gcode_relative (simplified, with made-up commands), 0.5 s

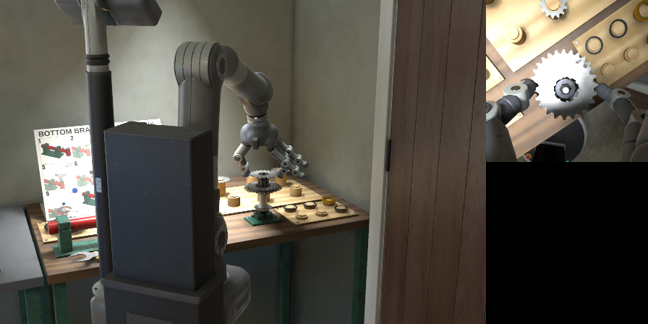R 573 25 153, 32 2 -95, 15 -99 3, 83, tips 0 -55 176, 30 123 158, 0 51 178, -30 123 159. Base. Camera -1137 -600 683, 89 36 -26, 37 -93 -1

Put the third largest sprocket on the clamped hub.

G91 G1 X-0.2 Y1.3 Z-10.4 A0.0 B0.0 C-0.5 S68.4
